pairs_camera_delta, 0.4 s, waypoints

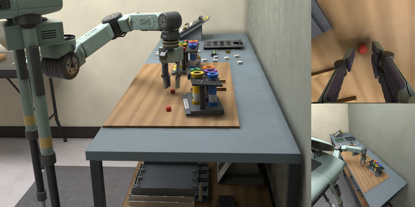R 66 -80 1688, 5 95 31, -90 -9 42, 32. Base. Camera 502, -5 -95 -31

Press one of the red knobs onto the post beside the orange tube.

position x=+1 y=+18 z=+6 rotation rx=+0.0 ry=+0.0 rz=-0.1 grip=-32 | base forward=+0 left=+0 turn_left=+0.0
